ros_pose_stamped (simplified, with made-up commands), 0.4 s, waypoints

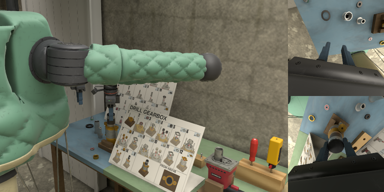R 524 -24 178, 0 0 -100, 78 63 0, 41. L 556 236 197, 0 0 -100, -51 -86 0, 34. Base. Camera -545 -955 762, 78 53 -32, 57 -82 1
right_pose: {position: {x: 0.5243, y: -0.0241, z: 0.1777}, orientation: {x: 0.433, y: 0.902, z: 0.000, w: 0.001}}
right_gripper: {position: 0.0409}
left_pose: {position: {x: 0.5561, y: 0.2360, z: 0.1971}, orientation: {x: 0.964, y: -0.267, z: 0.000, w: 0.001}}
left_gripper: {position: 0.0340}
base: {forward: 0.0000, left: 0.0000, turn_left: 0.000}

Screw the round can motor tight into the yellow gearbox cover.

right_pose: {position: {x: 0.5237, y: -0.0226, z: 0.1775}, orientation: {x: 0.780, y: 0.625, z: -0.002, w: 0.002}}
right_gripper: {position: 0.0008}
left_pose: {position: {x: 0.5560, y: 0.2359, z: 0.1977}, orientation: {x: 0.964, y: -0.267, z: 0.000, w: 0.002}}
base: {forward: 0.0002, left: -0.0003, turn_left: 0.000}
